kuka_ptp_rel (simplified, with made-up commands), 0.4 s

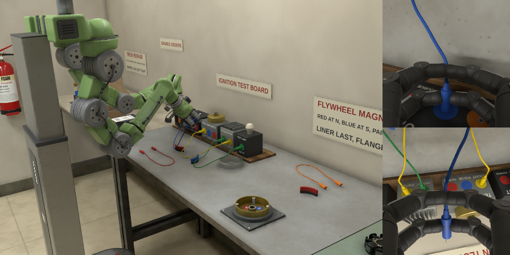R joints -14 -27 46 109 146 106 70, 506 -89 151, 64 16 -75, -6 99 16, 0, tips 20 -5 128, 18 4 129, -18 10 128, -18 -11 128. L joints 5 26 16 64 152 136 40, 597 153 44, 1 -38 -93, 0 93 -38, 0, tips 18 4 129, 18 -4 129, -18 -10 128, -18 10 128. Torso joints 667. Base. Camera -373 -1563 673, 48 82 -30, 85 -52 -5

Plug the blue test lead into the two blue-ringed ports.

R: PTP_REL {A1 -0.03, A2 -0.09, A3 0.02, A4 0.11, A5 -0.03, A6 0.01, A7 0.02}
R: GRIP(0.1)
L: PTP_REL {A1 0.05, A2 -1.17, A3 0.74, A4 1.00, A5 -0.60, A6 0.94, A7 -0.49}
SET_base({forward -0.4, left 0.0, turn_left 0.03})
